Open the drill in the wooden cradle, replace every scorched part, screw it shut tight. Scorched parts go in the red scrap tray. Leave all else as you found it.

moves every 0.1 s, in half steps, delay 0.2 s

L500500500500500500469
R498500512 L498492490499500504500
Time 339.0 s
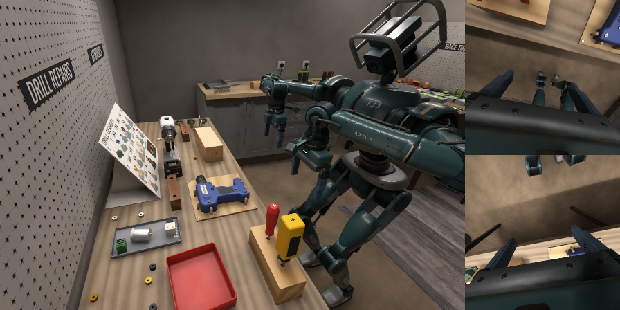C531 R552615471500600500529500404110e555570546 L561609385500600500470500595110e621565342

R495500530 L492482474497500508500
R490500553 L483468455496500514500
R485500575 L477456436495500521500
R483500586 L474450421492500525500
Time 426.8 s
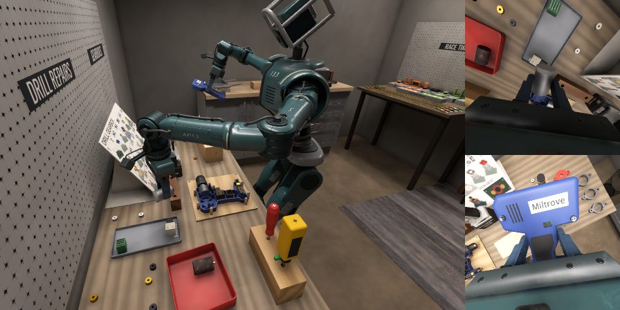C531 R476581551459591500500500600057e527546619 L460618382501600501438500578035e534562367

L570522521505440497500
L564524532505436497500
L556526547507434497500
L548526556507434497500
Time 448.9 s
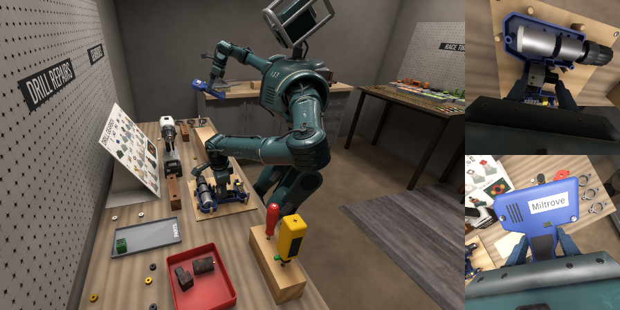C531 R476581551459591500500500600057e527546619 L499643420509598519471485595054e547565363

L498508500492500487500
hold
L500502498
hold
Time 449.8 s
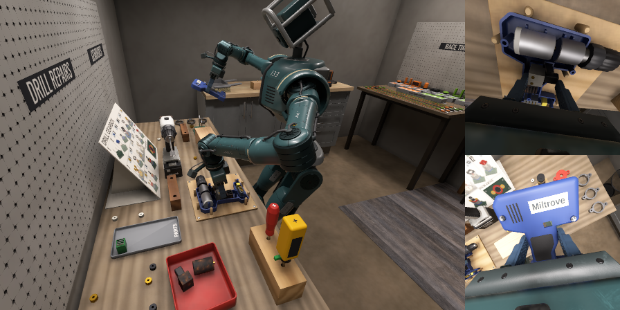C531 R476581551459591500500500600057e528546619 L498645420520597514470493595054e539568366

L498504500495500493500
L498502500498500498510
L500502500500500500507
hold
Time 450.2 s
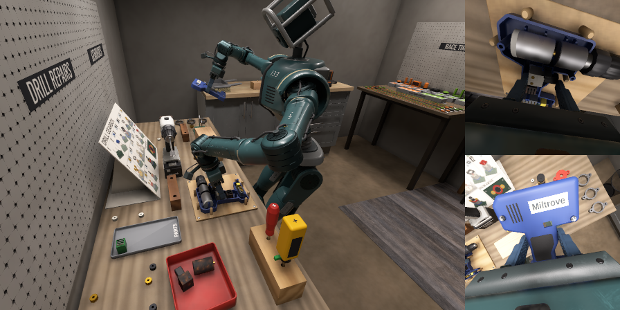C531 R476581551459591500500500600057e527546619 L498646420528596509470500595054e535569368

hold
hold
hold
hold
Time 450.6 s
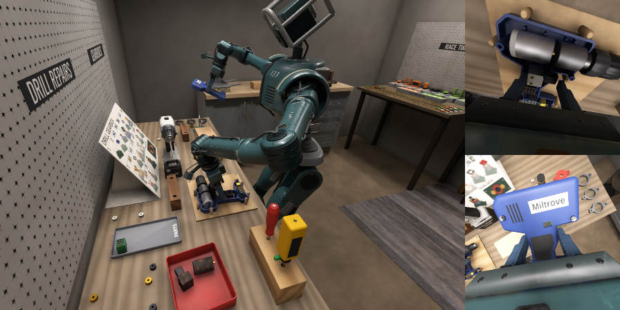C531 R476581551459591500500500600057e528546619 L497646420528596509469500595060e535569368

hold
L500488498
L500470498
L498448498
L504440499500500500485
L519444495
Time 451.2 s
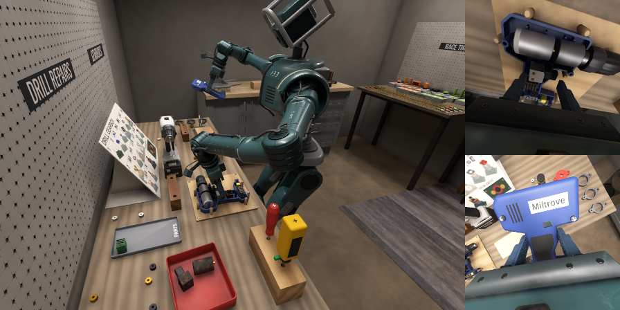C531 R476581551459591500500500600057e527546619 L497640420528596509469500595061e536568367

L536456489
L542474488498502498500
L536490489
L521498495
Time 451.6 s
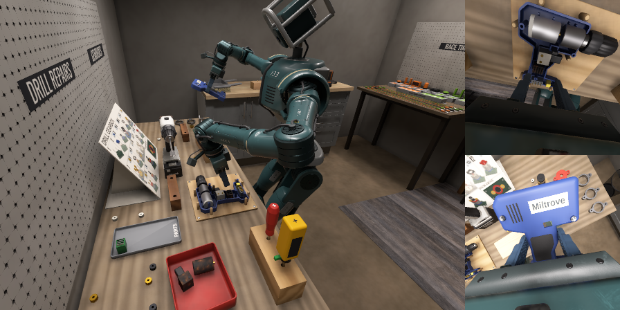C531 R476581551459591500500500600057e527546619 L504630418528596509470500595046e543564364

hold
hold
L500500500
L500502500
L500516500
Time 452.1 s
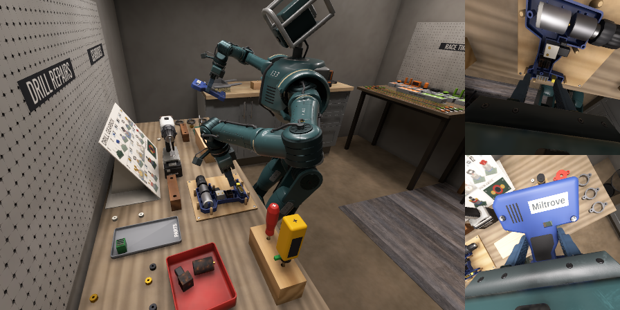C531 R476581551459591500500500600057e528546619 L506630418529595508470501595046e545564363

L502532500
L502542500
L500544500
L500542500
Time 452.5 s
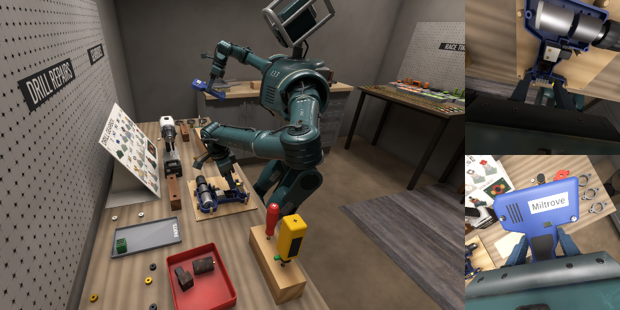C531 R476581551459591500500500600057e528546619 L507636418529595508470501595046e544565364

L500538500
L500530502502500502500
L500522500
hold
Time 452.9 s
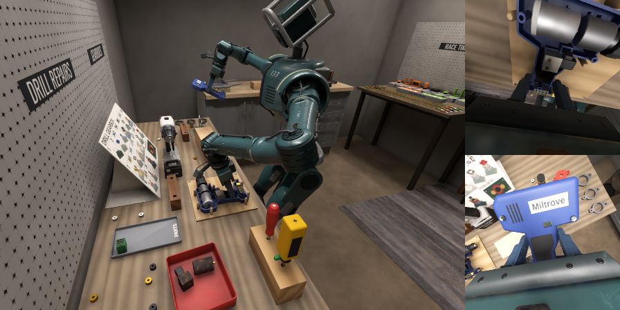C531 R476581551459591500500500600057e528546619 L507644418528595509470500596046e543567364

L500504500
L500500500500500500460
L500500500500500500460
L500500500500500500460
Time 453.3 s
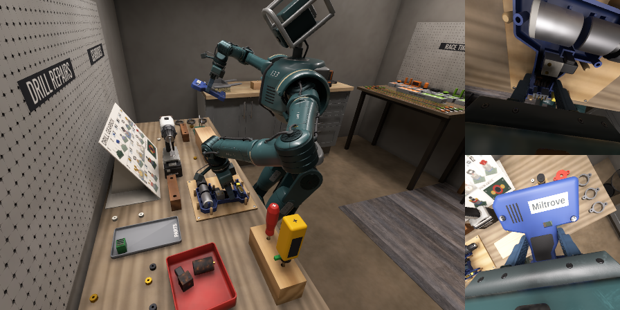C531 R476581551459591500500500600057e528546619 L507646418528596509470500595042e543568365

L500500500500500500467
hold
hold
hold
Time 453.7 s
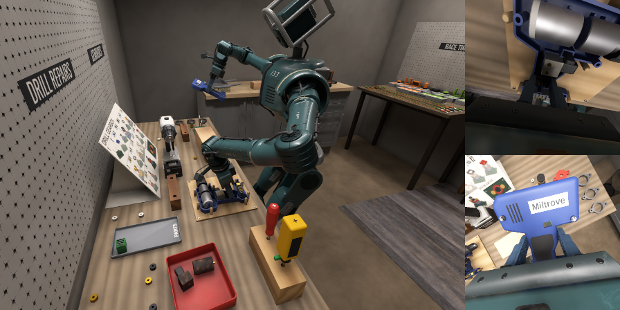C531 R476581551459591500500500600057e528546619 L507646418528596509470500596027e543568365

hold
L500486500
L500472500
L500454498
L501440496
L500426484
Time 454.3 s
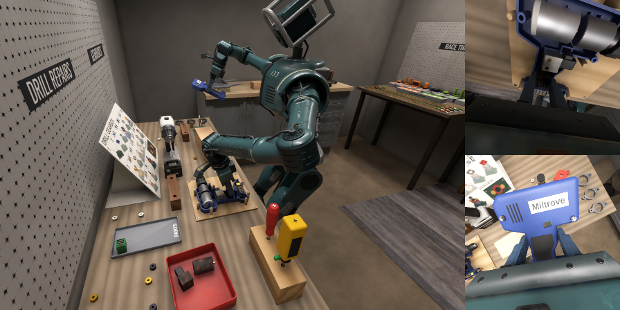C531 R476581551459591500500500600057e528546619 L507640418528596509470500595027e544566364

L497422467
L494442436
L490468407
L488482395
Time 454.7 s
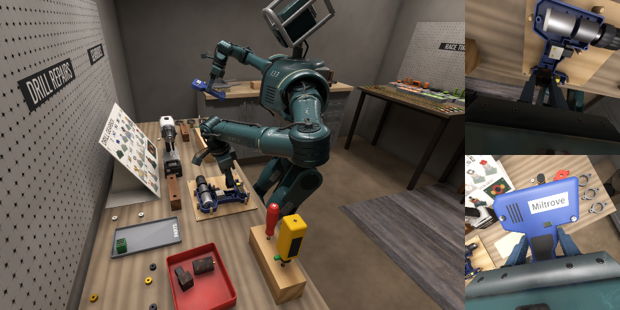C531 R476581551459591500500500600057e528546619 L506625410528596509470500595027e551562362

L488488393
L488494393
L488496393
L488498393
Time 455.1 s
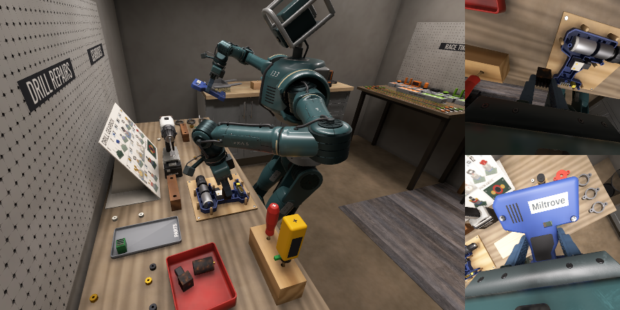C531 R476581551459591500500500600057e528546619 L504622387528595510470499595027e559559361

L488502391
L488504393
L488508395
L488512395
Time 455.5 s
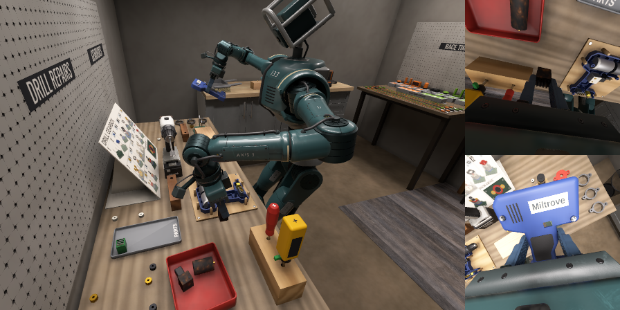C531 R476581551459591500500500600057e528546619 L501622363528595510470499595027e560559361

L488516395
Re502500500 L487524399498502502500e457508506
L488534409
L490536434
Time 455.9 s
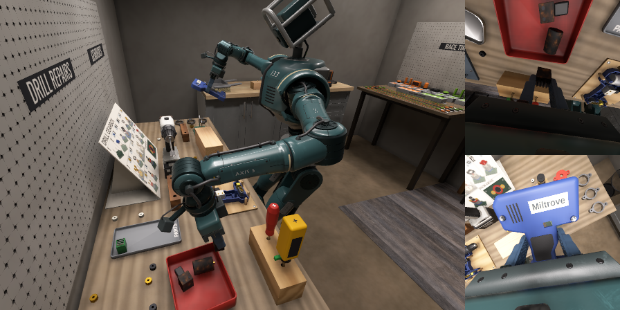C531 R476581551459591500500500600057e528546619 L500625341529595510470499595027e553561361

L494538463
L494522485
L497508495
hold
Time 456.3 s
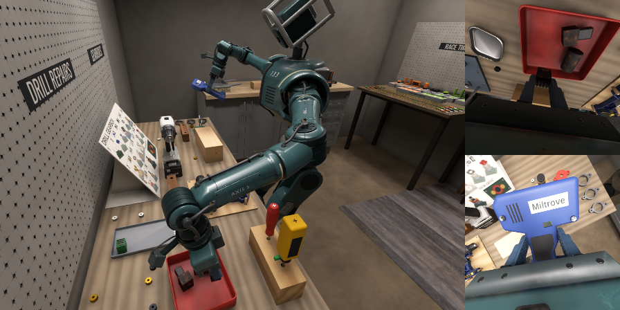C531 R476581551459591500500500600057e528546619 L498632331528595509471500596027e546563363

hold
L500516502
L499534504502498500500
L497546504
L498550502
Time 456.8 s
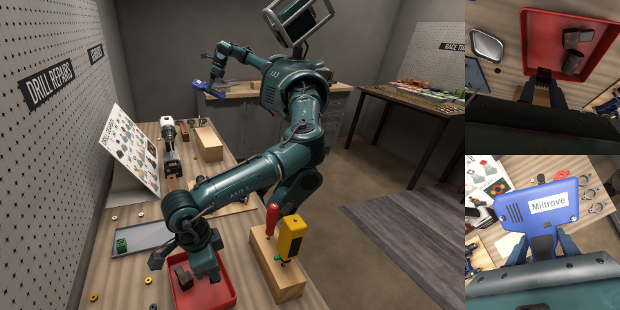C531 R476581551459591500500500600057e528546619 L498633331528596509471500596027e546563363

L500546500
L500536500
L500526502
L500518500
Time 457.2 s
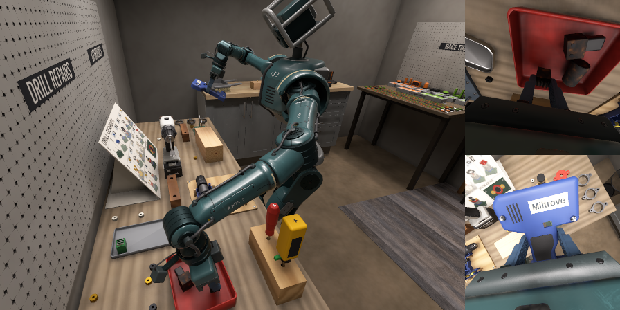C531 R476581551459591500500500600057e528546619 L498644331528595510470499595027e542568365

L500510500
L500508500500500500513
hold
hold
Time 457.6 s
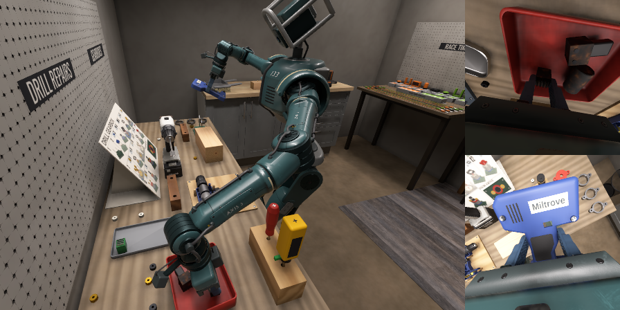C531 R476581551459591500500500600057e528546619 L498647331528595509470500595027e541569365

hold
hold
hold
hold
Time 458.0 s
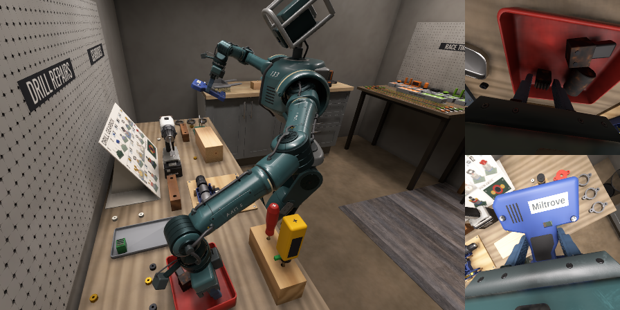C531 R476581551459591500500500600057e528546619 L498648331528595509470500595040e541569365

L500476500
L500448500500500500506
L496422501
L485412506497500506500
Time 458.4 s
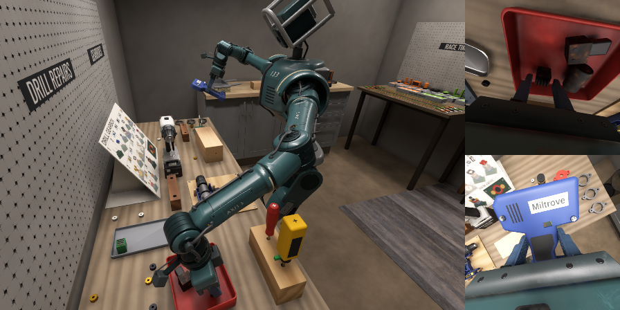C531 R476581551459591500500500600057e528546619 L498643331528595509470499595041e543567364

L448432520493498517500
L414462535492496529500
L394484544489496535500
L390492546488496537500e486492502
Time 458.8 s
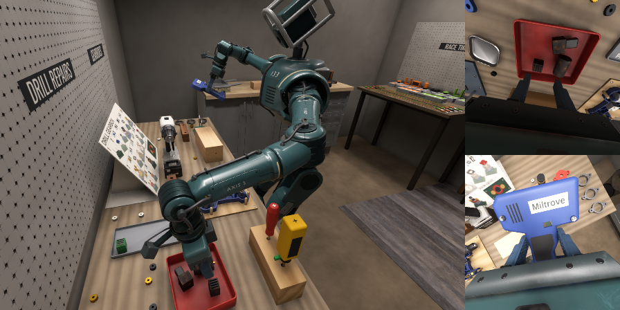C531 R476581551459591500500500600057e528546619 L487629335516599506469500595046e546563363

L390498546488496537500
L392500546488496537500
L392506546488496537500
L392508544486496536500
